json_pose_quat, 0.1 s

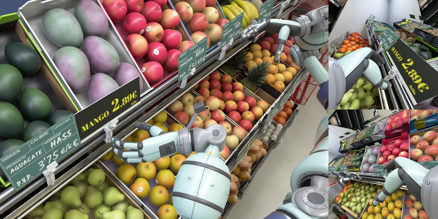R 370 -57 1504, 13 80 -59, 94 10 33, 96, tips 15 -12 123, 21 106 124, 4 106 125, -13 107 122. L 506 389 1392, 98 0 -20, 0 -100 0, 63, tips 15 -8 125, 21 -86 126, 4 -86 125, -12 -87 122. Camera 115 735 1883, 48 -61 -62, -78 -63 1
{"right": {"position": [0.370, -0.057, 1.504], "rotation": [0.217, -0.541, -0.708, -0.400], "gripper": 0.096, "thumb": [0.015, -0.012, 0.123], "index": [0.021, 0.106, 0.124], "middle": [0.004, 0.106, 0.125], "ring": [-0.013, 0.107, 0.122]}, "left": {"position": [0.506, 0.389, 1.392], "rotation": [0.001, -0.773, 0.002, -0.634], "gripper": 0.063, "thumb": [0.015, -0.008, 0.125], "index": [0.021, -0.086, 0.126], "middle": [0.004, -0.086, 0.125], "ring": [-0.012, -0.087, 0.122]}}

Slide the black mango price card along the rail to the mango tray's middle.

{"left": {"position": [0.514, 0.392, 1.390], "gripper": 0.062, "thumb": [0.015, -0.009, 0.125], "index": [0.021, -0.085, 0.126]}}
